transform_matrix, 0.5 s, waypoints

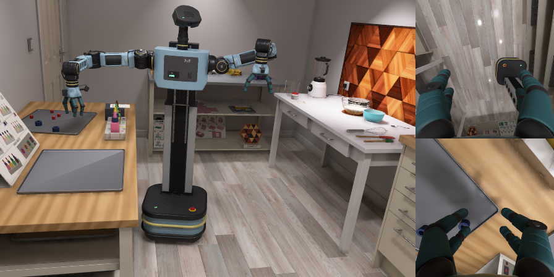R 441 -511 950, 0 1 -100, 64 77 1, 55, tips 18 -36 131, 19 35 131, -19 35 131, -19 -35 131. L 388 419 1124, 0 0 -100, 0 -100 0, 112, tips 19 66 131, 19 -66 131, -19 -66 131, -19 66 131. Base. Camera 2204 143 1482, -94 2 -33, 0 100 7
right matrix: -0.770 0.638 -0.002 0.441 0.638 0.770 0.012 -0.511 0.010 0.008 -1.000 0.950; gripper: 0.055; thumb: 0.018 -0.036 0.131; index: 0.019 0.035 0.131; middle: -0.019 0.035 0.131; ring: -0.019 -0.035 0.131
left matrix: 1.000 0.001 -0.001 0.388 0.001 -1.000 -0.001 0.419 -0.001 0.001 -1.000 1.124; gripper: 0.112; thumb: 0.019 0.066 0.131; index: 0.019 -0.066 0.131; middle: -0.019 -0.066 0.131; ring: -0.019 0.066 0.131
base: 0.000 0.000 0.000

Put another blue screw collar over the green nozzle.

right matrix: -1.000 0.006 -0.002 0.450 0.006 1.000 0.000 -0.606 0.002 0.000 -1.000 0.898; index: 0.019 0.036 0.131
left matrix: 1.000 0.001 -0.001 0.388 0.001 -1.000 0.000 0.418 -0.001 0.000 -1.000 1.124
